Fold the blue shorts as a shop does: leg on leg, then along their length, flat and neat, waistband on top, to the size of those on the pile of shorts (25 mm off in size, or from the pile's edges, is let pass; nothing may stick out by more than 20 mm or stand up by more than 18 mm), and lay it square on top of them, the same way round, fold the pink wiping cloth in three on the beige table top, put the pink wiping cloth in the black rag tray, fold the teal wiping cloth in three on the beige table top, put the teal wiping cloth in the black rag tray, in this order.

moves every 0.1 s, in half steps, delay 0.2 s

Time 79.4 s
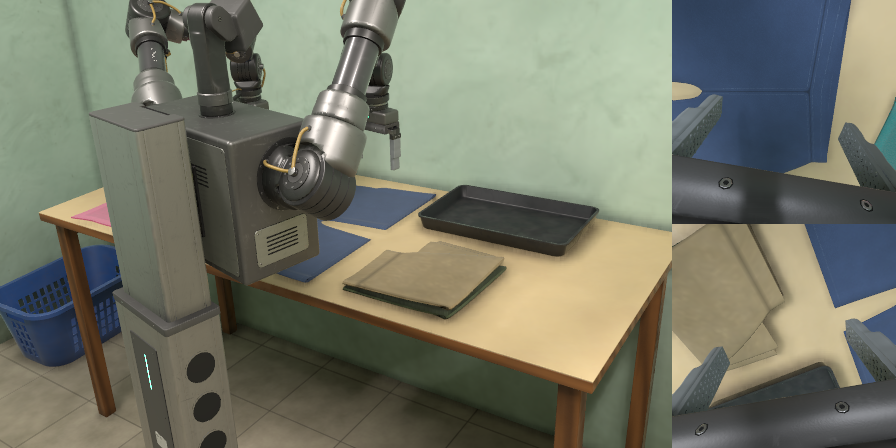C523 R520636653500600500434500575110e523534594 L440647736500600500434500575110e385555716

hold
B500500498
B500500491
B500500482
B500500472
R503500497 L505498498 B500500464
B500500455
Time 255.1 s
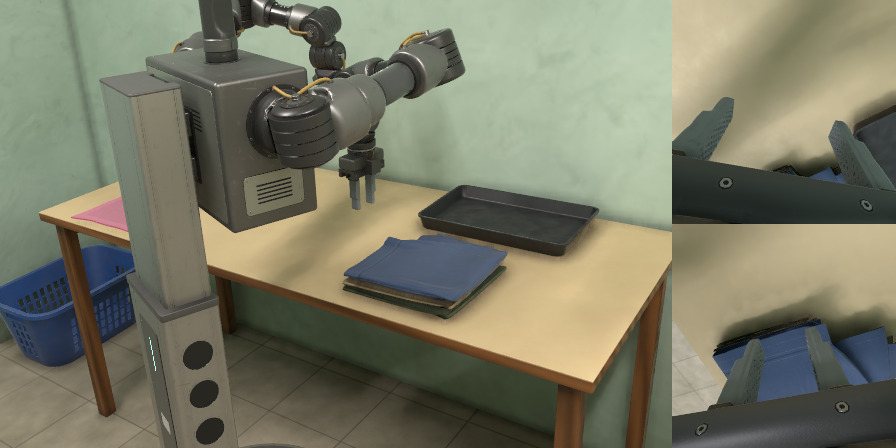C523 R511662654499600500568500574040e549570612 L495640720500600500599500516090e439552739

B500500498
B500500493
B499500484
R501500498 B498500475
L503498497 B498500466
R502500496500502500500 B498500459
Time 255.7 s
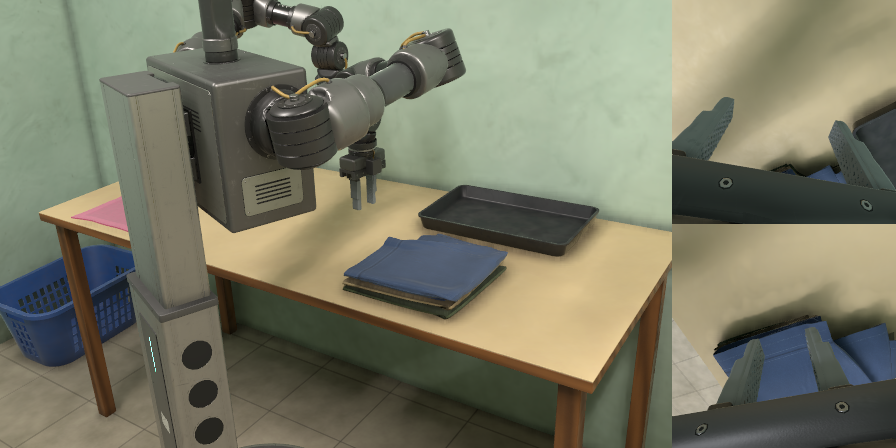C523 R514662651499600500571501571040e550570607 L500640718500600500599500512090e445552738

B497500451
B497500445
L501500498 B497500438
B496500433
B496500427
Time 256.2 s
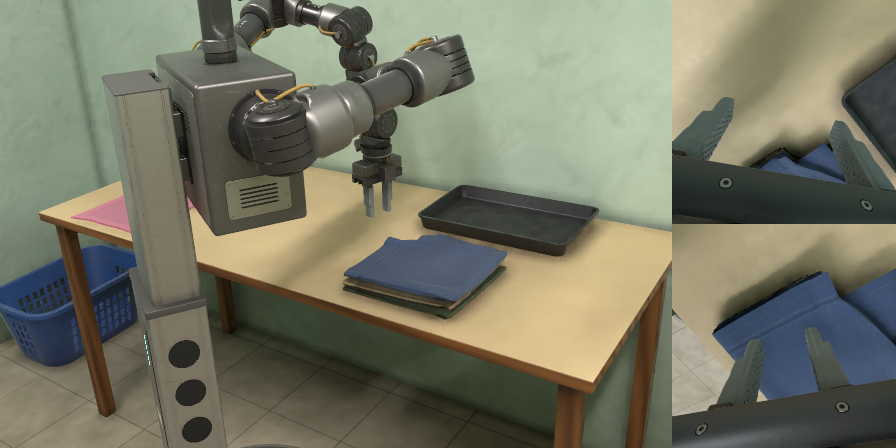C523 R522662637499600500582501558040e550570585 L519639706500600500600500496090e472552733

B496500423
B495500420
R499500497 L501500498 B495500416
B495500414
B495500414
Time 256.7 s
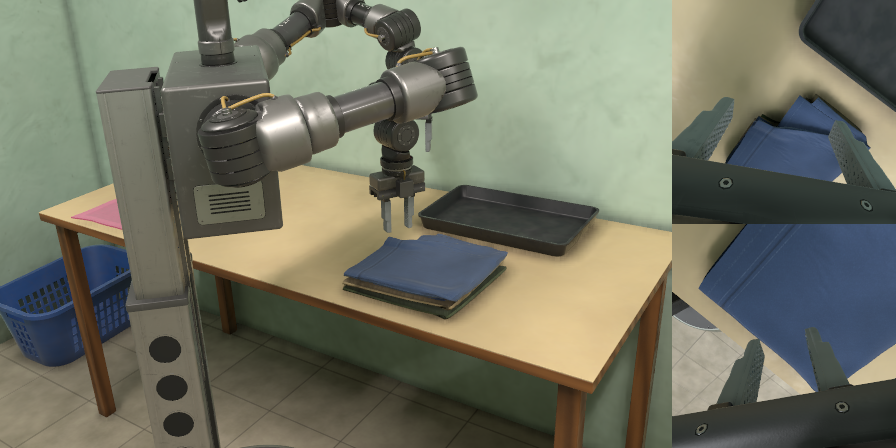C523 R530662611499600500594501533040e543570553 L546640678500600500595500469090e509552717

B495500414
B495500414
B495500417
B495500418
B496500421
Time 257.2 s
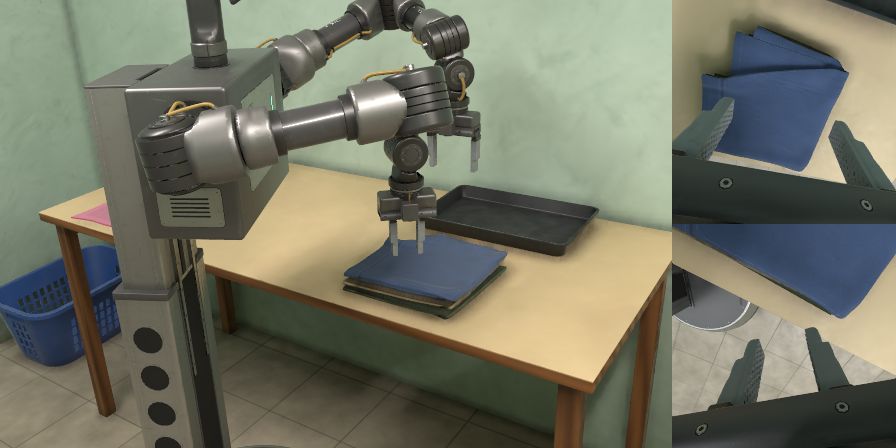C523 R531662580499600501600501503040e526570521 L567640639500600500581500441090e544552688

B496500426
B496500432
B496500438
R499498502 B497500444
L498500504 B497500450
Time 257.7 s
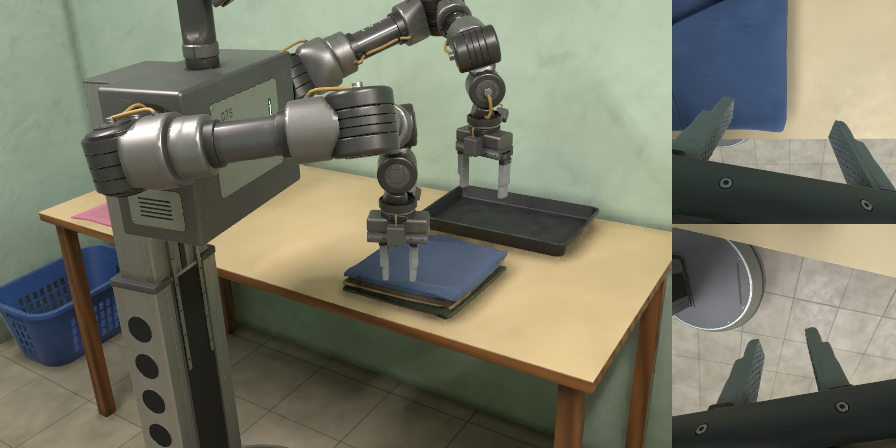C523 R524662554499600501597501476040e504570499 L574640601500600500562500422090e564552656

B497500458
R502500501 B498500466
R501500503 L499498502 B499500475
B499500484
R501500503 L500500504 B499500492
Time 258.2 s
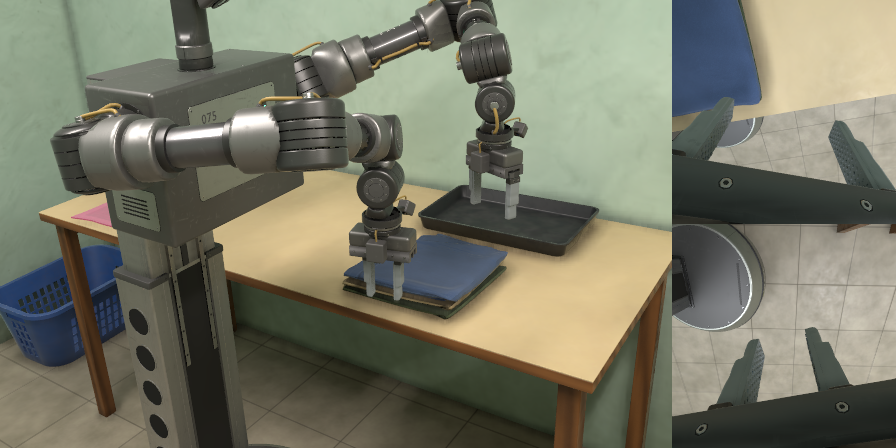C523 R516662541500600501592501461040e489570490 L573640579500600500549500413090e572552636

L500500504 B497500498
B492500500
B484500500
B476500500
B469500499
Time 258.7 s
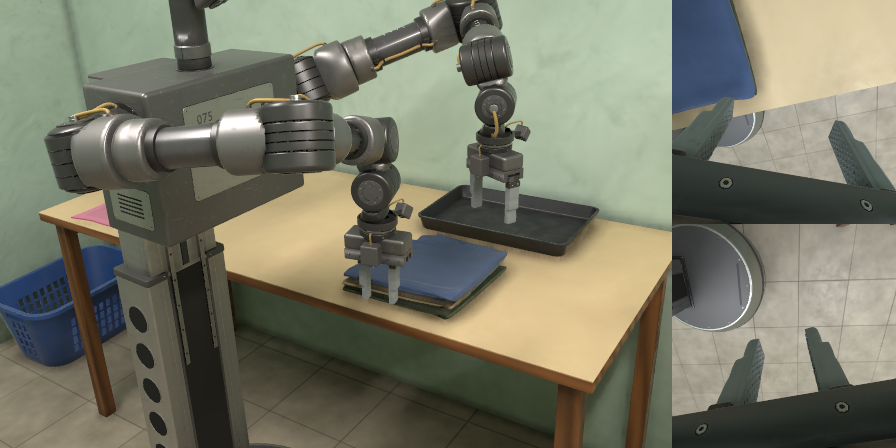C523 R514662540499600501591501459040e485570492 L572640578500600500547500412090e570552637

B462500498
B455500498
B449500498
B444500499
B439500499
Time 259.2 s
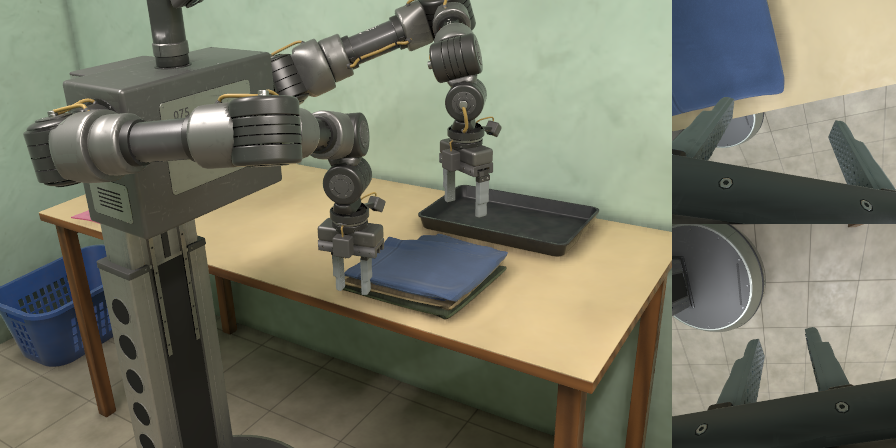C523 R499662553499600501591501459040e469570505 L557640590500600500547500412090e554552650

B435500499
B432500499
B428500500
B427500500
B426500499
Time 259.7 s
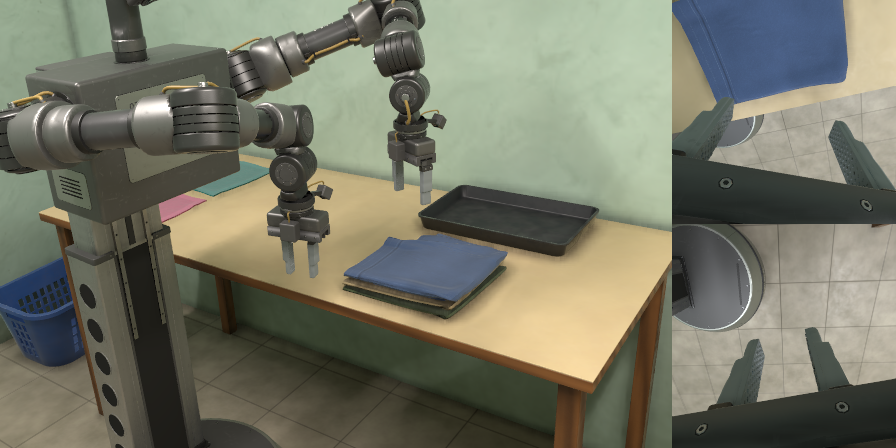C523 R473662574500600501591501459040e442570527 L531640611500600500547500412090e527552672

B425500499
B426500499
B428500500
B430500500
B433500500
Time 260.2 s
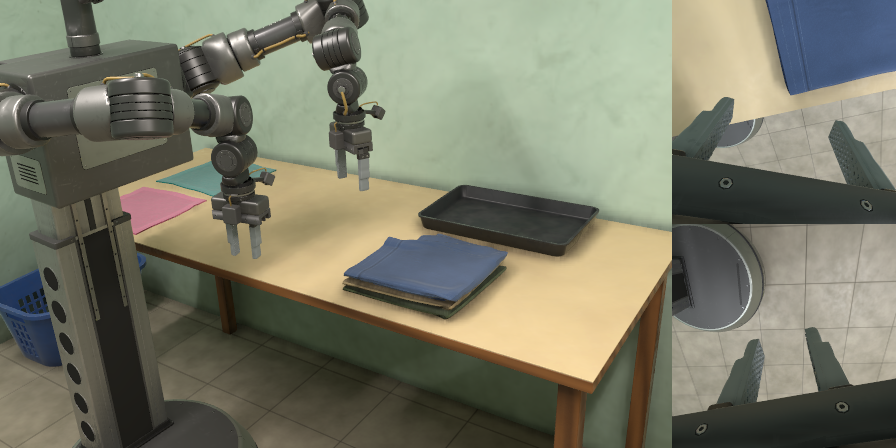C523 R442662598500600501591501459040e412570551 L500639635500600499546500411090e497552696

B437500499
B441500499
B447500499
B452500500
B459500500
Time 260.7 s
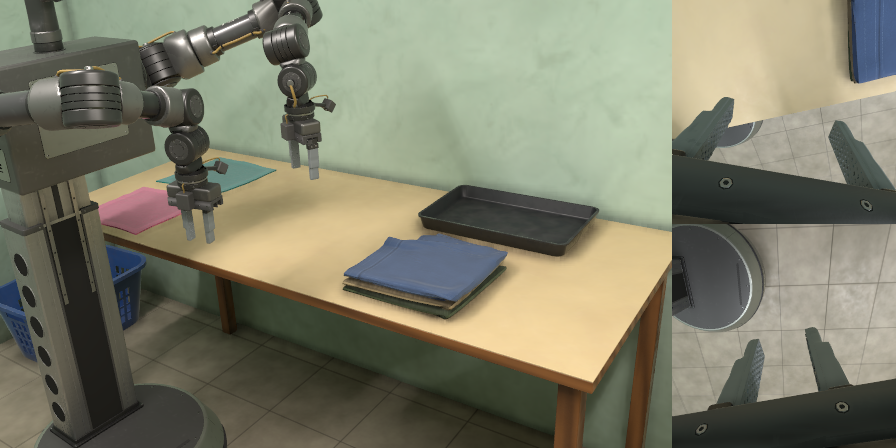C523 R416662619500600501591500458040e387570572 L474639656500600499546499411090e472552716

B465500500
B472500500
B480500500
B488500500
hold
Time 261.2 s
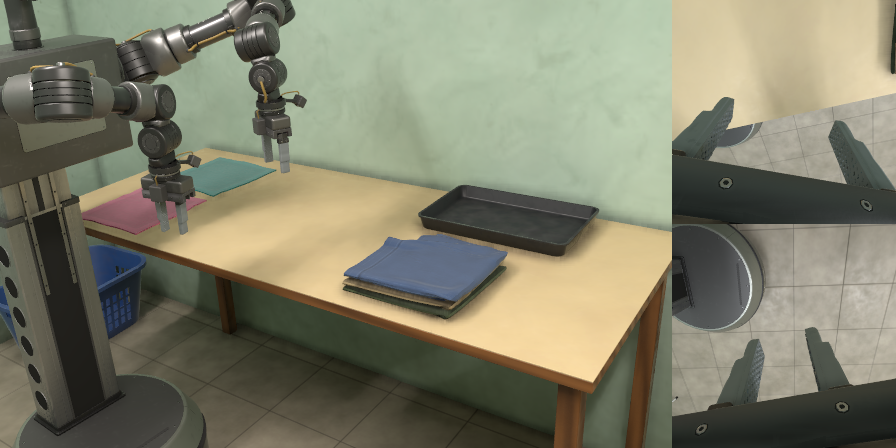C523 R402662631500600501591500458040e373570582 L459639668500600499546499411090e459552727

B499500505
B500500511
B500500519
B499500526
R498498504500498500500 B499500533
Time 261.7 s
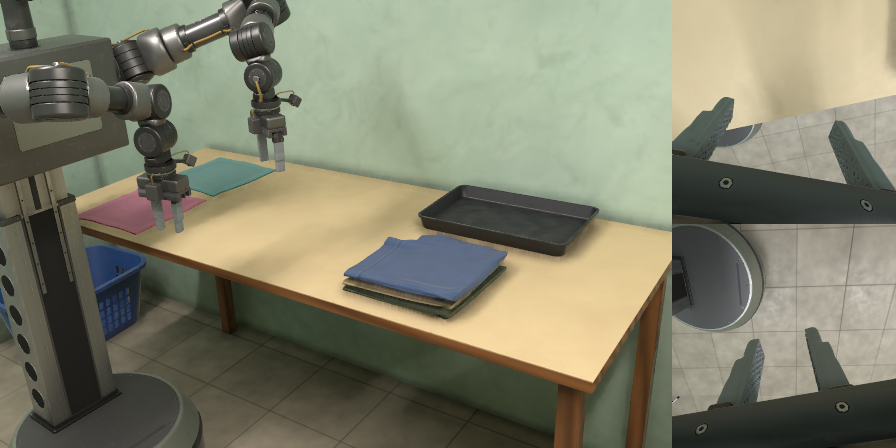C523 R401662633500600501592501460040e375570585 L458640671500600500548500412090e457552731

B498500539
L499500502 B498500545
B498500551
R499500502 B498500556
B497500562
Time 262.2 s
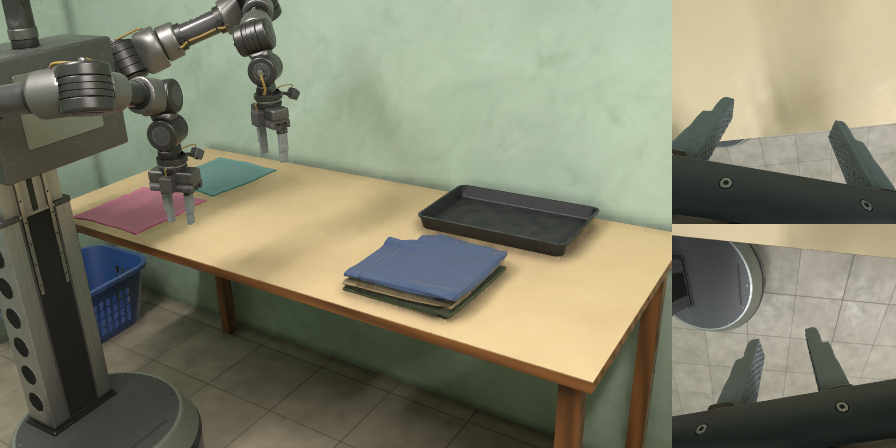C523 R406662647499600501596501473040e387570595 L457640692500600500559500419090e447552752

R499500502 L499500502 B497500567
B497500571
B497500575
B496500578
B496500581
